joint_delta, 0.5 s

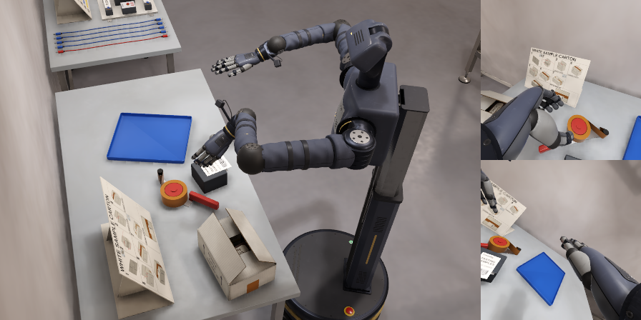R joints 41 78 -43 122 58 -36 27, 539 -274 340, 37 17 -91, 83 38 41, 30, tips 56 103 75, 27 144 97, 4 153 102, -18 145 97, -40 124 84. L joints 93 24 -109 105 42 -96 171, 601 106 283, 58 -20 -79, -32 -95 0, 55, tips 15 -12 124, 21 -82 125, 4 -82 125, -12 -82 121, -28 -84 109. Torso joints 792. Base. Camera 251 1448 1648, 10 -69 -71, -99 -17 2

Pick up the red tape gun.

R500501500500501501500499i500499500m500500500r501500500l500500500 L256492597405283508450501t500500500i500500500m500500500r500500500l500500500 B500500500
